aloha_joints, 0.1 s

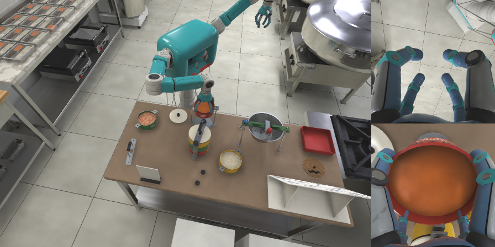R joints 92 71 -81 116 103 -83 73, 409 -256 182, 1 0 -100, 98 -17 1, 124, tips 0 -69 123, 68 0 124, 0 68 124, -69 0 123. L joints 135 90 -92 100 -51 115 -46, 327 367 448, 0 0 -100, 1 -100 0, 42, tips 0 28 123, 28 0 123, 0 -28 123, -28 0 123. Torso joints 505. Base. Camera 948 -955 1201, -42 41 -81, 70 72 0
[2.352, 1.563, -1.607, 1.742, -0.895, 2.014, -0.811, 0.33, 0.000, 0.028, 0.123, 0.028, 0.000, 0.123, 0.000, -0.028, 0.123, -0.028, 0.000, 0.123, 1.606, 1.247, -1.413, 2.025, 1.796, -1.450, 1.268, 0.98, 0.000, -0.069, 0.123, 0.068, 0.000, 0.124, 0.000, 0.068, 0.124, -0.069, 0.000, 0.123, 0.505, 0.000, 0.000, 0.000]

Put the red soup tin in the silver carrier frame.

[2.351, 1.565, -1.607, 1.745, -0.895, 2.013, -0.811, 0.33, 0.000, 0.027, 0.123, 0.027, 0.000, 0.123, 0.000, -0.027, 0.123, -0.027, 0.000, 0.123, 1.553, 1.226, -1.450, 2.039, 1.726, -1.389, 1.288, 0.86, 0.000, -0.053, 0.126, 0.031, 0.003, 0.127, 0.000, 0.031, 0.126, -0.031, 0.002, 0.126, 0.506, 0.000, 0.000, 0.000]
